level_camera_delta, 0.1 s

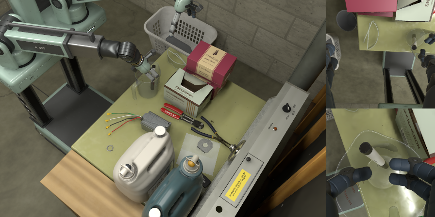R -35 1127 868, 35 89 28, 59 2 -80, 22, tips 0 -20 130, 12 19 131, -12 18 130. L 95 933 976, 1 100 0, -60 0 -80, 126, tips 0 75 145, 12 -74 147, -12 -74 147. Camera 1256, 2 86 51, 100 -2 0

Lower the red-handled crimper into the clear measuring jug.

R497492498500500500499t500500500i500500500m500500500 L500500500
